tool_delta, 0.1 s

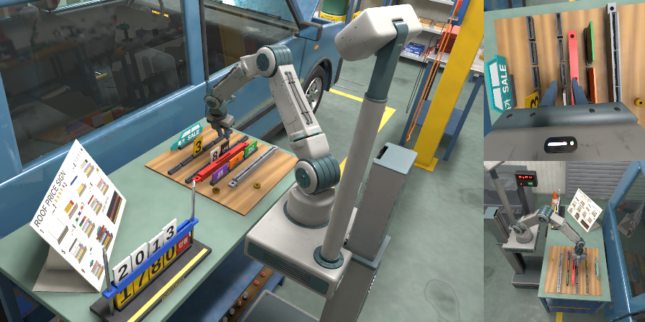R 9 936 1556, 20 93 31, 84 0 -55, 29. Base. Camera 1905, 5 56 82, 100 -9 0

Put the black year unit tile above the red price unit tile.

R506495526500500500500 B500500500
